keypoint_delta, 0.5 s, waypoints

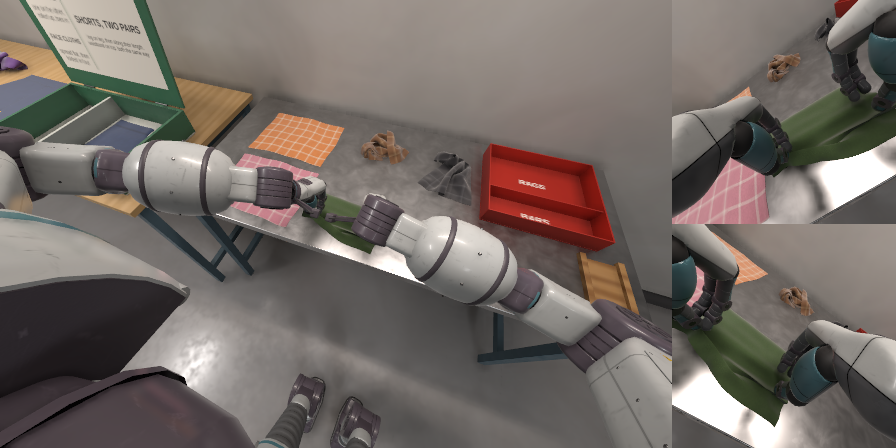R 97 613 383, 0 100 2, 30 -2 95, 19, tips 21 39 154, 30 77 155, 6 78 154. L -66 614 441, 1 100 1, -41 1 -91, 0, tips 21 -58 149, 31 -68 153, 6 -66 152. Base. Head 24 57. Camera 670, 0 84 54, 100 0 0

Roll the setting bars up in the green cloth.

R497503488489502471515499537t500482500i500518500m500517500 L499500499501500502501500502t504482491i498516493m500505497 E495499
